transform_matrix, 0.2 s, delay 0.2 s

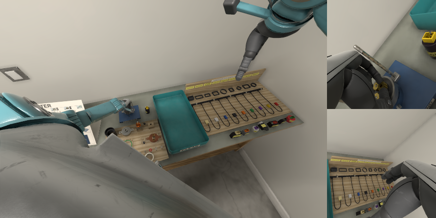R 458 22 577, 0 0 -100, 100 0 0, 96, tips 15 -12 123, 21 106 124, 4 106 125. L 396 544 55, 4 2 -100, -84 -54 -5, 4, tips 17 -33 106, 18 -58 108, 7 -44 65. Base. Camera 76 41 780, 51 33 -79, 55 -84 0
right matrix: 0.000 1.000 0.000 0.458 1.000 0.000 0.000 0.022 0.000 0.000 -1.000 0.577; gripper: 0.096; thumb: 0.015 -0.012 0.123; index: 0.021 0.106 0.124; middle: 0.004 0.106 0.125
left matrix: 0.545 -0.838 0.038 0.396 -0.839 -0.544 0.025 0.544 0.000 -0.045 -0.999 0.055; gripper: 0.004; thumb: 0.017 -0.033 0.106; index: 0.018 -0.058 0.108; middle: 0.007 -0.044 0.065
base: 0.000 0.000 0.000

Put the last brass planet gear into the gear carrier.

left matrix: 0.545 -0.838 0.038 0.396 -0.839 -0.544 0.025 0.544 0.000 -0.045 -0.999 0.052; gripper: 0.000; thumb: 0.017 -0.034 0.105; index: 0.019 -0.054 0.105; middle: 0.007 -0.045 0.065
